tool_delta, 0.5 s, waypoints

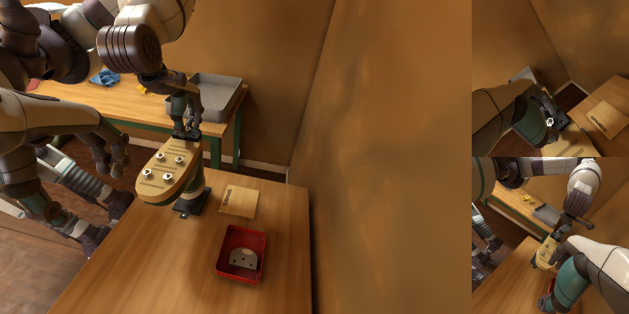R -201 238 208, -1 100 0, 22 0 98, 72, tips 21 12 153, 30 105 155, 6 104 154. L -121 331 529, 1 100 0, -37 0 -93, 30, tips 22 -33 153, 34 -83 154, 9 -83 154. Camera 632, 3 64 77, 100 -5 0

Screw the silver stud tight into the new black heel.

R500501500500500500499t500499500i500500500m500500500 L499499502500499469501t500500500i499499500m500499500
